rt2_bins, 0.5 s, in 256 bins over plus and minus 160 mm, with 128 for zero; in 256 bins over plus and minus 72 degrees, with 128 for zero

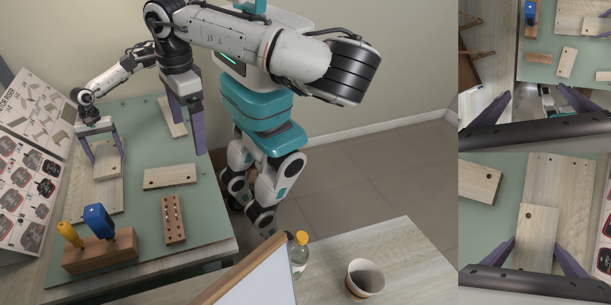R 605 -209 814, 4 20 -98, 97 -23 -1, 100. L 382 220 1142, 0 0 -100, 0 -100 0, 128. Base. Camera 525 693 1534, -34 -64 -69, -87 50 -4

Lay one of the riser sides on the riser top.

0 128 128 122 128 128 129 21 128 128 128 128 128 128 0 128 128 128
